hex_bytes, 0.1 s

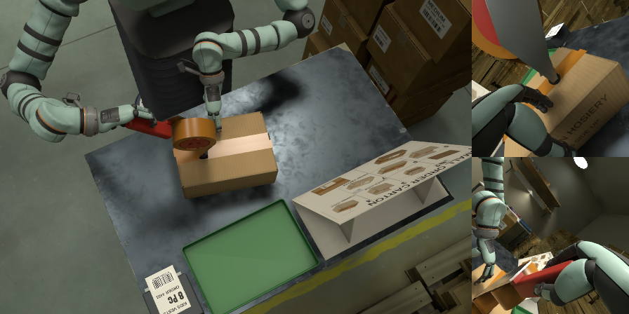R -184 966 469, 54 84 6, 82 -55 16, 16, tips 15 25 104, 18 54 105, 5 53 104. L -40 1177 596, 1 100 -3, -20 3 98, 65, tips 13 0 105, 18 -78 105, 3 -78 105. Base. Camera 2092, 2 93 37, 100 -2 0

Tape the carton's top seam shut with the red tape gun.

7F47627B27D1805807FF5800800800800800800800800800800800800800800800345800800800800800800800800800800800800
